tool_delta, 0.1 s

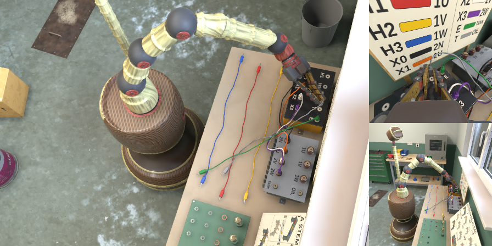R 265 1635 725, 55 50 -67, -77 -1 -64, 12. Camera 1788, -15 92 37, 99 17 0

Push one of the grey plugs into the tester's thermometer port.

R495501506501500499488
